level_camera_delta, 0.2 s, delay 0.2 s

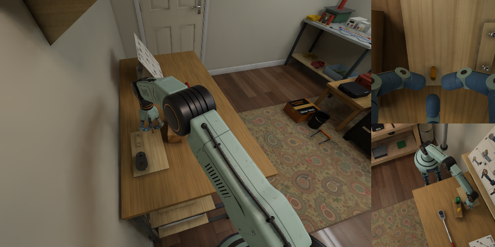R -175 650 555, 0 100 0, -97 0 25, 22, tips 0 -19 133, 17 10 133, -16 9 133. Base. Head -16 48. Camera 702, 0 74 67, 100 0 0

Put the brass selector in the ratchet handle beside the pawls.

R500525499500500499501t500500500i500500500m500500500 B500500500
